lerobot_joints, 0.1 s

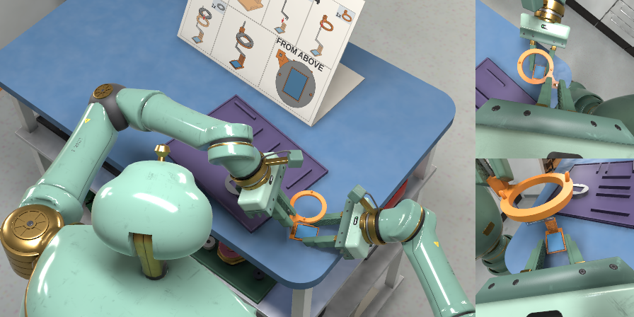R joints 67 51 -62 104 -79 75 -90, 458 -102 15, -20 84 -51, 97 24 2, 37. L joints 99 17 -72 118 -126 95 -5, 406 -70 121, 12 -48 -87, -97 -24 0, 13. Torso joints 230. Base. Camera -300 -412 1363, 50 32 -80, 50 -87 -3
{"right_j1.pos": 67.2, "right_j2.pos": 51.0, "right_j3.pos": -62.3, "right_j4.pos": 103.9, "right_j5.pos": -79.1, "right_j6.pos": 75.2, "right_j7.pos": -90.1, "right_grip.pos": 34, "left_j1.pos": 99.4, "left_j2.pos": 16.8, "left_j3.pos": -72.1, "left_j4.pos": 117.5, "left_j5.pos": -125.7, "left_j6.pos": 95.1, "left_j7.pos": -4.5, "left_grip.pos": 12, "t1.pos": 229.6, "forward.pos": 0.0, "left.pos": 0.0, "turn_left.pos": 0.0}

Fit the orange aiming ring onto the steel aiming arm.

{"right_j1.pos": 67.3, "right_j2.pos": 50.9, "right_j3.pos": -62.2, "right_j4.pos": 103.7, "right_j5.pos": -78.6, "right_j6.pos": 75.8, "right_j7.pos": -90.3, "right_grip.pos": 23, "left_j1.pos": 99.6, "left_j2.pos": 16.3, "left_j3.pos": -72.8, "left_j4.pos": 116.7, "left_j5.pos": -125.5, "left_j6.pos": 95.4, "left_j7.pos": -4.9, "left_grip.pos": 0, "t1.pos": 228.8, "forward.pos": 0.0, "left.pos": 0.0, "turn_left.pos": 0.0}
